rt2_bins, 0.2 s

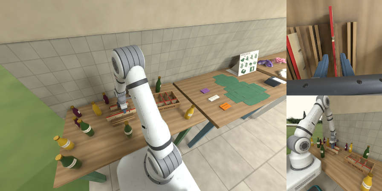R 520 80 84, 0 0 -100, -100 0 0, 26. Base. Camera -1 119 769, 65 -27 -71, -39 -92 0

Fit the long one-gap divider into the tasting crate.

0 128 128 115 128 128 128 195 128 128 128
